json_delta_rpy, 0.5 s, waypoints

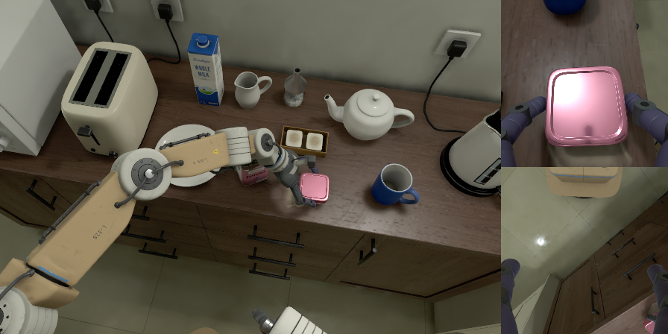R 347 16 248, 0 0 -100, 0 100 0, 126, tips 0 -74 146, 0 74 147. L 659 280 44, 47 -44 -77, -68 -73 -1, 76, tips 0 48 146, 0 -45 146. Camera 301 32 952, 25 38 -89, 82 -57 -1

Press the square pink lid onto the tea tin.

{"right": {"position": {"x": -0.4, "y": -0.1, "z": 0.1}, "rotation": {"roll": 0.1, "pitch": -0.1, "yaw": 0.0}}, "left": {"position": {"x": -37.9, "y": 61.5, "z": 99.4}, "rotation": {"roll": -0.2, "pitch": 0.2, "yaw": 16.8}, "grip": 0.49, "thumb": {"thumb_x": 0.0, "thumb_y": -12.2, "thumb_z": -0.8}, "index": {"index_x": 0.0, "index_y": 18.2, "index_z": -2.0}}}
